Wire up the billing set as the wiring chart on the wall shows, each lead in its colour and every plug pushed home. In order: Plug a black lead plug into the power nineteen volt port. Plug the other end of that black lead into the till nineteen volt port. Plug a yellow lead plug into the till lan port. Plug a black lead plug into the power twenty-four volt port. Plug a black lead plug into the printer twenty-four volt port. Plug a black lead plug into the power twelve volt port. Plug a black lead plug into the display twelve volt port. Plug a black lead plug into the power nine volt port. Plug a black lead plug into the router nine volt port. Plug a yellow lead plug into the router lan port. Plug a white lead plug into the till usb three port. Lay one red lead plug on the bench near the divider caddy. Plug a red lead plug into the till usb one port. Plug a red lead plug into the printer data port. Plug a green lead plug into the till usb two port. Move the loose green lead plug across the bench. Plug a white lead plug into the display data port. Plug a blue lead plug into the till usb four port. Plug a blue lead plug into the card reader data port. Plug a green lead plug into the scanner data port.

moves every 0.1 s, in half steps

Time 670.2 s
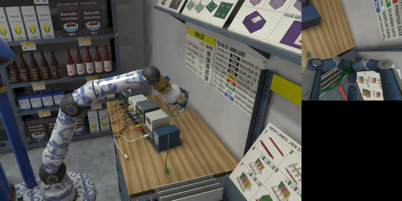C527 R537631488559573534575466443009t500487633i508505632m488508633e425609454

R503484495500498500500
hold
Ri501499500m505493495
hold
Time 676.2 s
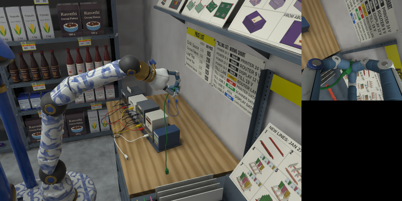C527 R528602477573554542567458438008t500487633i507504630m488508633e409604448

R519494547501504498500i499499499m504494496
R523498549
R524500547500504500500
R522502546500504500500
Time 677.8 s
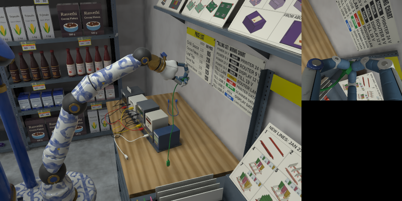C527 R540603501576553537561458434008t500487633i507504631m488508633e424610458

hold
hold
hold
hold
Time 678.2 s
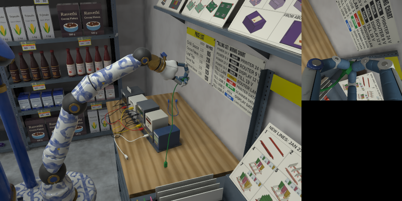C527 R540603501576553537561457434008t500487633i507505631m488508633e424610458

hold
hold
hold
hold
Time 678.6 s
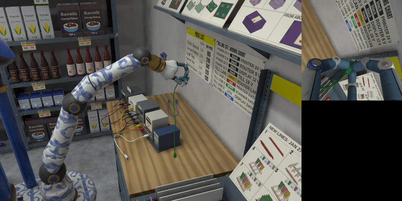C527 R540603501576553537561457434008t500487633i507505631m488508633e424610458

hold
hold
Ri500499499
R500504500
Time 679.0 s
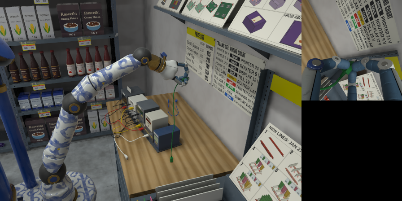C527 R540603501576553537561457434008t500487633i507505630m488508633e424610458

R502514501499500502500
R504526502498500504500i499499499m505494496
R507538504497500505500
R507548504496500507500
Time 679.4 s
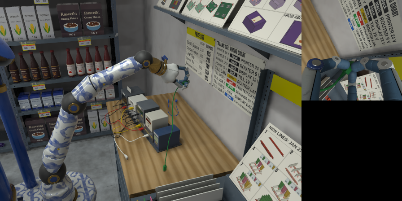C527 R541608502575555536562458434007t500487633i506504629m488508633e424610458

R507558504496500509500i501500501m504493496
R504566500496500509500
R497568496496500509500
R486566491496498509500i499500499m505494496
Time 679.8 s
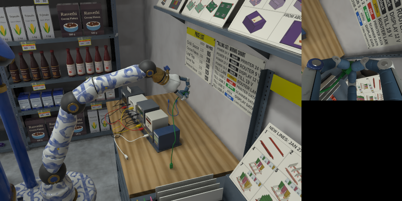C527 R542623502571561535565460435008t500487633i507504630m488508633e422609458

R478562485495498511500
R474560481495498511500
R468558480496496509500
R463556480496494507500
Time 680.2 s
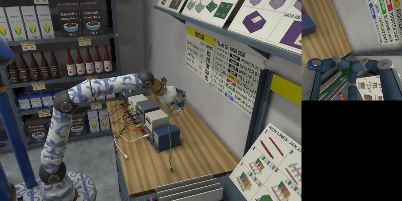C527 R536637498567566534569462438007t500487633i506504629m488508633e416606455

R461554479496492507500
R462552477496492507500
R463552475496492507500
R460552476497490505500
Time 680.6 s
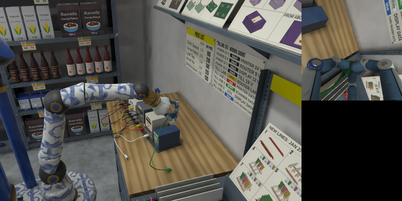C527 R528647494562569536573464443007t500487633i506504629m488508633e409604451

R460554476497488505500
R460554478497488505500
R461552479497488505500
R460552481498486504500
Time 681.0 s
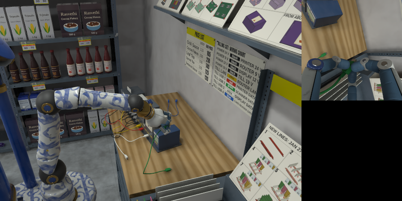C527 R518661488556572540580465451007t500487633i506504629m488508633e404603448

R460556485498486504500
R461556490496484503500
R460556496496484503500
R461556499498484504500
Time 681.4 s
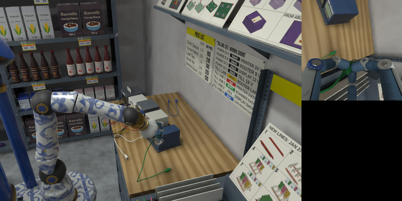C527 R509674486550574545585466461007t500487633i506504629m488508633e400602447

R462556504498482504500
R462556510498482504500
R462556515498482504500
R464556520496480503500
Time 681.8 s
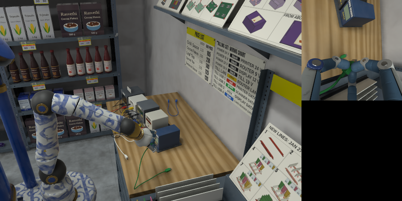C527 R500686488542575550591467473007t500487633i506504629m488508633e401603447

R466556524497480501500
R467554531499482502500
R470550534499482502500
R474550541499482502500
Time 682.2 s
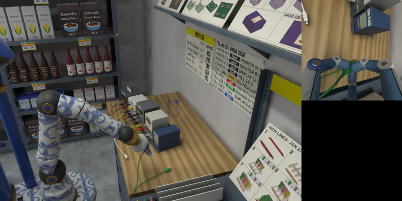C527 R492698495534577555594468487007t500487633i506504629m488508633e406603449

R477546547500482500500
R477542551500484500500
R480540555500484500500
R484538557502484501500
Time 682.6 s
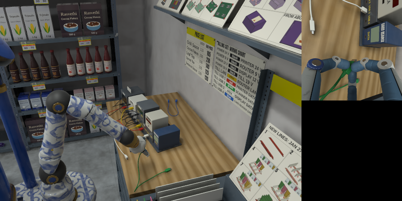C527 R488707505528577558595468498007t500487633i506504629m488508633e413605452

R485536559503486499500
R486532560503488499500
R486530560503490499500
R487530563503490499500
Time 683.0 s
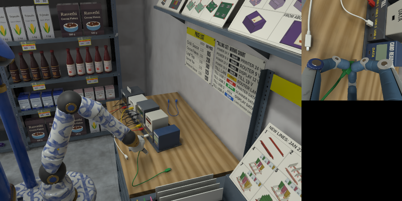C527 R484716520521576562594468508007t500487633i506504629m488508633e421608458

R490526562503492499500
R489522559503494499500
R493518552503494499500
R492516545503494499500
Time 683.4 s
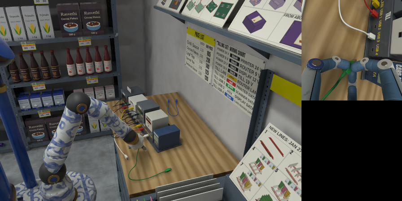C527 R482721533517575564594467513007t500487633i506504629m488508633e427612463

R495512533
R496506522
R497502510
R499500502501498498500
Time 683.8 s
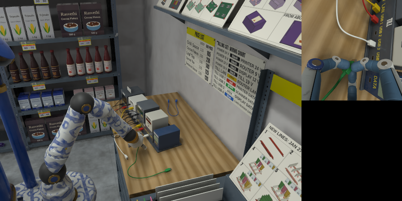C527 R481723538517575565593467514007t500487633i506504629m488508633e429614465

hold
hold
R502514505
R502528510
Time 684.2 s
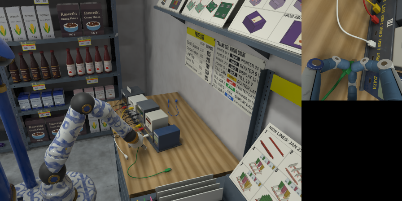C527 R481724538517574565593466515007t500487633i506504629m488508633e430615466

R502530510
R501524507
R500518504
R499514502
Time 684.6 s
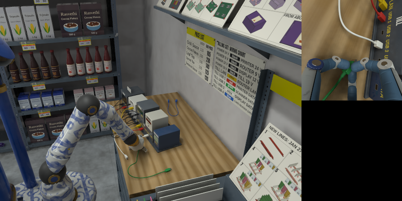C527 R481730540516574565593466515007t500487633i506504629m488508633e434618468

R500508500
hold
Ri501501502m504493496
hold
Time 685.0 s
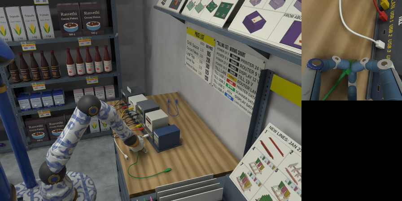C527 R481731540516574565593466515007t500487633i506504629m488508633e435618469

Rt500504497i501500501m503495497
Rt500501499i500500499m501498499
Rt500499500m499500500
Rt500498500i501500499m499501500
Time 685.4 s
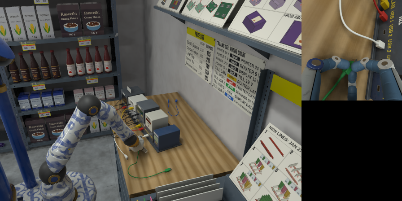C527 R481731540516574565593466515008t500487633i507504629m488508633e435618469

Rt500498500i502501500m498501500
Rt500497500i503502500m497502500
Rt500495500i506504501m495503500
Rt500494500i508505503m495502500
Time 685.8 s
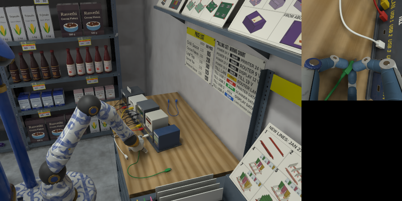C527 R481731540516574565593466515013t500484633i509505629m486510633e435618469

Ri508504503
hold
hold
Ri502501501
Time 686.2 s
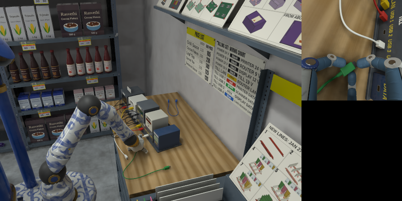C527 R481731540516574565593466515026t500478633i517510632m481511633e435618469

hold
R500496500
R498490499
R498482499m500499499
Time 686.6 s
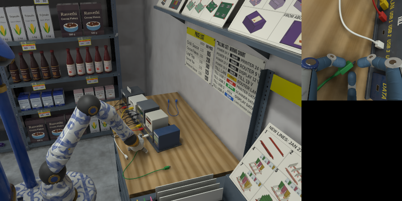C527 R481730540516574565593466515027t500478633i518510632m481511633e434618468

R500474500
R500464500
R498462499
R500474500
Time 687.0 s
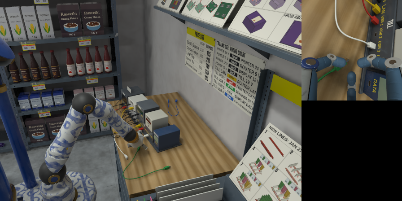C527 R481724540517574565593466515027t500478633i518510632m482510632e430614466

hold
R500500500
hold
R500500500497500501500
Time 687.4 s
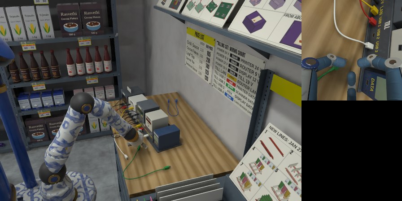C527 R481722540517574565593466515027t500478633i518510632m482510632e429614466

R498498499487492498500
R498498499477486493500
R498496499471484490500
R498496499469484490500
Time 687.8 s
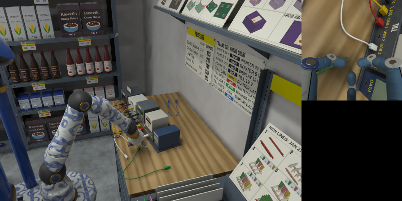C527 R481722540515582555590465528027t500478633i518510632m482510632e426613469

R499498497468486489500
R499498497468486489500
R498496499468486489500
R498496499467488486500
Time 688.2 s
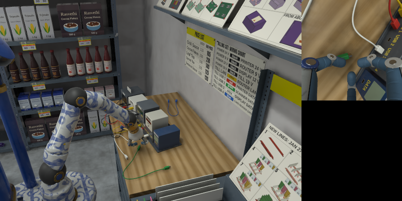C527 R481721539516592537583467546027t500478633i518510632m482510632e419613478

R498498499468490484500
R498498499469490485500
R496498498468490484500
R496498498469492482500
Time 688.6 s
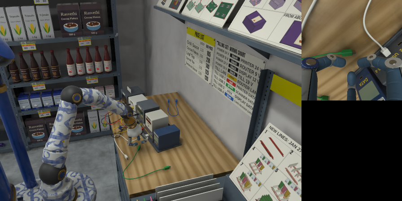C527 R481721538525595516575470560027t500478633i518510632m482510632e412615486

R496498498469492481500
R496500498469494481500
R497500501472494480500
R497500501476496481500
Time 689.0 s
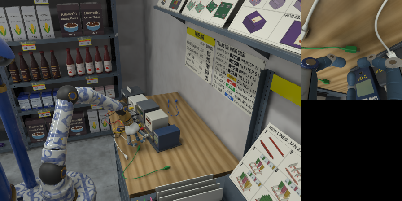C527 R481720538538592498567474569027t500478633i518510632m482510632e404619495

R497500496480498486500
R498498499487498489500
R498500499492500494500
hold
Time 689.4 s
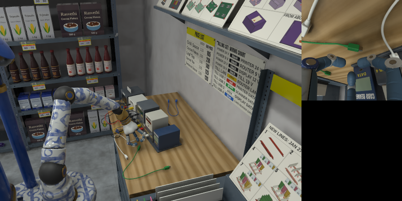C527 R480720537545589489564476573027t500478633i518510632m482510632e399622499

R500500500
hold
hold
R493502505500512500500
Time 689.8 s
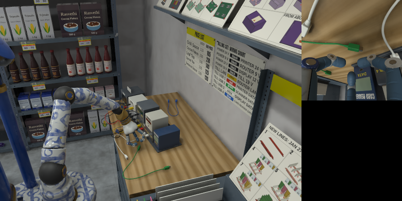C527 R480720537545588488565477572027t500478633i518510632m482510632e399622500

R487502509500522500500
R485502513500526500500
R487502509500524500500
R489502508500520500500
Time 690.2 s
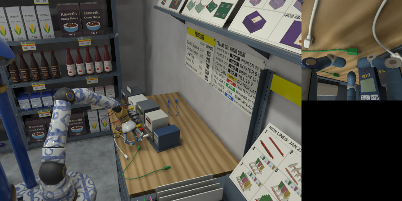C527 R477721539542588480577477559027t500478633i518510632m482510632e397626504

R491502509500516500500
R493502505500512500500
R494502504500510500500
hold
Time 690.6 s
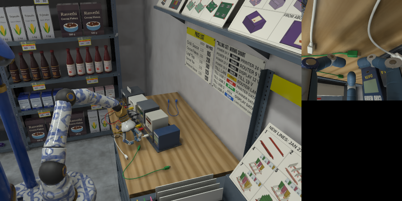C527 R476721540540588476582476552027t500478633i518510632m482510632e397628506

hold
hold
Rt500511505i492496502m508496502
Rt500509507
Rt500510505i492496502m508496502
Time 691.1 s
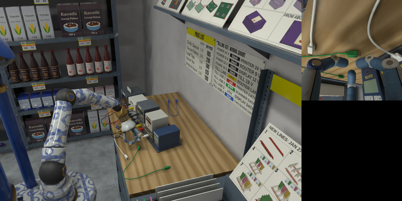C527 R476721540540588476582476552015t500486638i514508634m486508634e397628506

Rt500514500i492495501m508495501
Rt500512499i492495501m508495501
Rt500508500i492495501m507496502
Rt500504500i492495500m503498502
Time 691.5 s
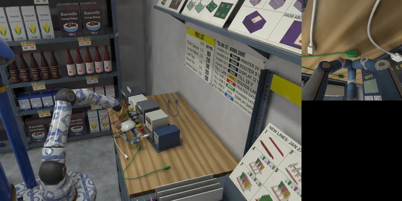C527 R476721540540588476582476552000t500495640i507505637m492505637e397628506

Rt500503499i493495500m501499503
Rt500504499i495496501m499500504
Rt500503499i496497502m499501504
Rt500502500i498498502m498501504
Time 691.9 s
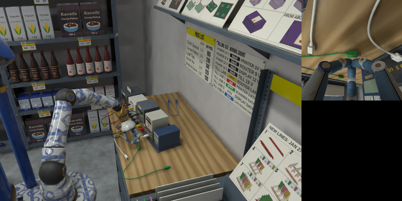C527 R476721540540588476582476552000t500494644i506504643m491505643e397628506

Rt500500502i500499503m497502504
R500500500500502500500t500499503i501500503
R503512499500508500500
R504524500500512500500
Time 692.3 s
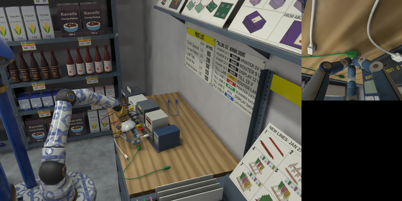C527 R476722540540588475584476549005t500492647i507504647m488507647e397629507

R504528502500510500500t500500499
R503526499
R504516495
R507508495
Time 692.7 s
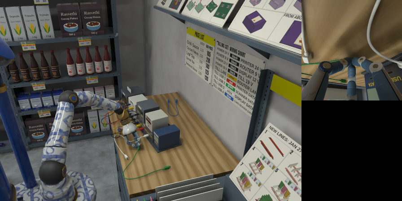C527 R477727540539588473586476546005t500491646i507504647m488507647e398633510

R506506496t500501500
R504506497
R501504498
Rm501499500
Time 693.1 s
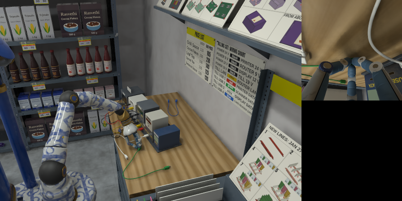C527 R478728539539588473586476546005t500492647i507504647m488507647e399633510

hold
hold
R504500495509500513500m502498500
R508498493518500527500i499500500
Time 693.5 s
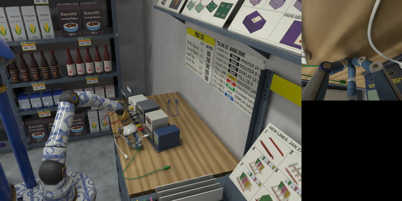C527 R477728539538589474586477546005t500492647i508504647m488507647e401631509

R513496491522500533500
R511498492522500533500
R511498492524500534500i496500499m499499501
R513500491524500534500i495501498m497500501e558492468
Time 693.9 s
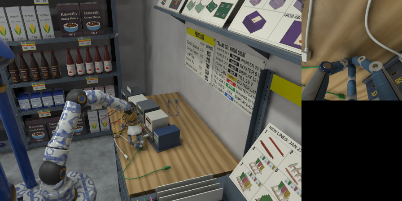C527 R479727538513599491590492543003t500492647i509503647m491506646e414626500

R513500491522500533500i493502497m495501502e556500472
R511502492522500533500m493503503
R513504491524500534500i494501497m492505503
R513506491523500531500
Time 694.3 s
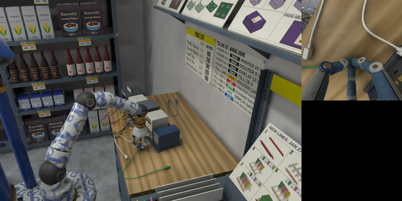C527 R481726537493600505591504542003t500492647i506505646m489506646e426627494

R508506493516500521500
R507500495510500512500i504498502m504498499
R507498495504500506500i504498502
R508500493
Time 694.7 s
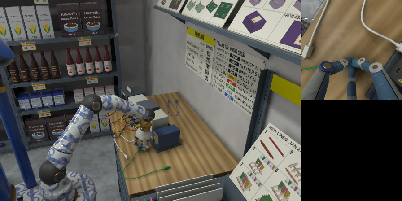C527 R482727536479597515589513543005t500492647i505505646m486508648e432629491

R507502495
R506506496499500497500
R503508499493500488500
R498504499484500479500
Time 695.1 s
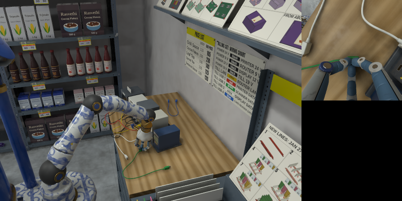C527 R484728535481597514590512543004t500491647i506504646m488507647e432629492

R497502501472498484500
R500502504468498493500i502499501
R500502504477498498500
Ri503500501
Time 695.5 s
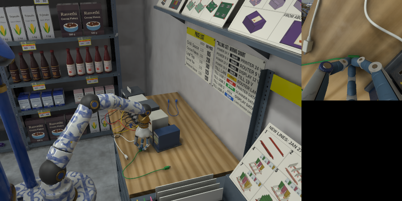C527 R484728535490599494590512542004t500491647i506503646m488507647e428632498

Ri504501502
hold
R501504498t500498497i509505493m496502492
R500512496498502495500t500490489i518511484m493504486
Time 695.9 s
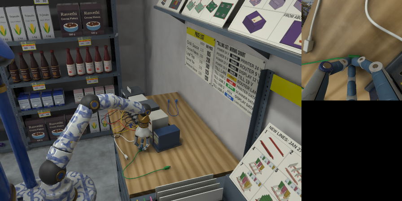C527 R484728535490599493590512542004t500491647i507504646m488507647e428632499

R497520492498502490500t500488486i518511483
R497516492502500492500t500488489i508505491
R499510493504500493500t500494496i500500499
R501506494505500494500t500500497i497498502
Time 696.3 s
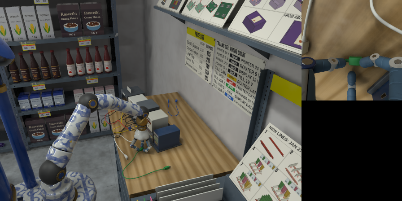C527 R484731534496600494591506542029t500479633i522513630m481511633e425631499

R501502494507500495500t500500499i497498502
R501502494507500495500t500499500i498499502
R500500496506500496500
R498502499505508498500t500500501
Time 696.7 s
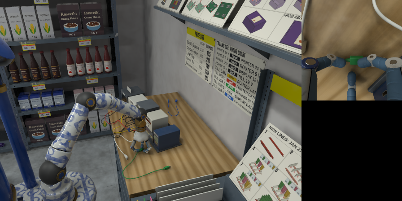C527 R484732533500600499591501542027t500478632i518511632m481511633e424628496

R497502501504516497500i500500501
R496502500503520499500
R496502498503520499500
R497502501504520497500i501500502
